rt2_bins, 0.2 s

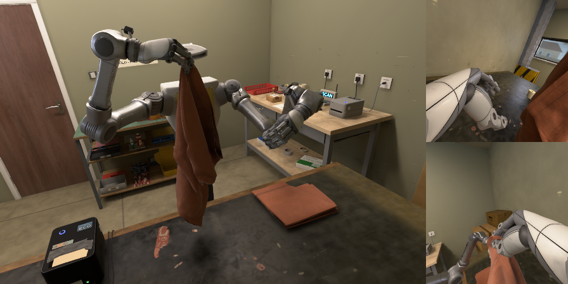R 583 -143 683, -27 74 -61, 75 56 35, 0, tips 19 53 131, 27 62 137, 7 59 136, -12 52 132. L 695 87 418, -27 -78 -56, -88 44 -18, 59, tips 12 -13 134, 25 -88 135, 6 -89 135, -11 -89 131. Base. Camera 1349 -341 768, -86 30 -42, 36 93 -8

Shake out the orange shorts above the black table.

0 124 129 130 128 129 142 255 128 128 128 128 128 128 128 128 128 128 128 128 123 124 125 122 137 118 110 128 128 128 128 128 128 128 128 128 128 128 128 128 128 128
